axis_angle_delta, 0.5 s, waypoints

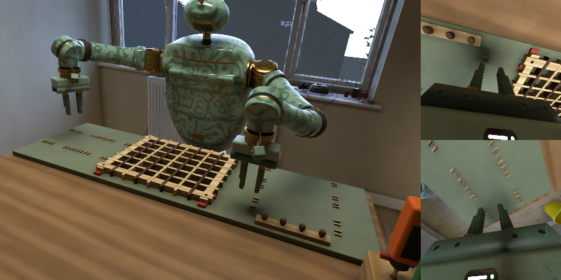R 480 -359 905, 0 0 -100, 93 -36 0, 30. L 595 325 862, -1 -1 -100, -1 -100 1, 29. Base. Camera 1196 416 1231, -87 -30 -39, -36 93 8

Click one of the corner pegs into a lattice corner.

right position: 0.0 0.0 0.0
left position: 4.4 5.3 -1.6; rotation: 0.71 -0.70 -0.03 0.6
base: 0.0 0.0 0.0
